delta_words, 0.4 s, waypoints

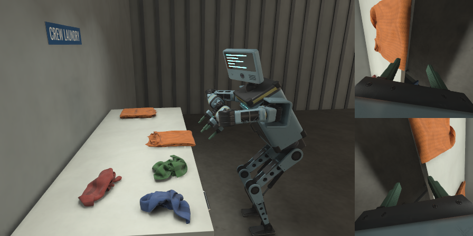R 197 633 1837, -69 72 -5, -72 -69 3, 70. L 198 634 1635, -69 72 -3, 72 69 -5, 69. Base. Camera 1489, -1 29 96, 100 2 0

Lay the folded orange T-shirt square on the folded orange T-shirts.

R left 38 down 30 near 42 ccw 2 tipleft 26 close 3 L left 29 down 30 near 37 tipaway 1 ccw 2 tipleft 27 close 3
